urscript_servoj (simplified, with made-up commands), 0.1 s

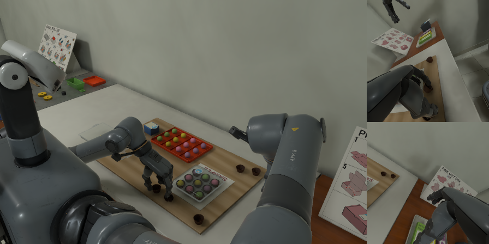R joints 55 118 -42 117 -81 62 -146, 481 -326 242, -1 1 -100, 99 -13 -1, 96, tips 17 -13 122, 29 106 123, 6 107 125, -18 107 121. L joints 16 40 -31 142 51 -84 1, 401 47 47, -1 0 -100, -42 91 1, 32, tips 17 -13 124, 26 -79 125, 6 -44 75, -13 -41 66. Torso joints 535. Camera -87 -590 750, 60 63 -49, 72 -69 -1
right: servoj([0.9584, 2.0519, -0.7333, 2.0396, -1.4202, 1.0754, -2.5547])
right: rq_move(0)
right: set_thumb([0.017, -0.013, 0.122])
right: set_index([0.029, 0.106, 0.123])
right: set_middle([0.006, 0.107, 0.125])
right: set_ring([-0.018, 0.107, 0.121])
left: servoj([0.2769, 0.6909, -0.5482, 2.4727, 0.8858, -1.4721, 0.0196])
left: rq_move(170)
left: set_thumb([0.017, -0.013, 0.124])
left: set_index([0.026, -0.079, 0.125])
left: set_middle([0.006, -0.044, 0.075])
left: set_ring([-0.013, -0.041, 0.066])
set_torso([0.535])

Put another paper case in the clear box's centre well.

left: servoj([0.2824, 0.6949, -0.5306, 2.4583, 0.9058, -1.4697, 0.0055])
left: set_ring([-0.013, -0.040, 0.066])
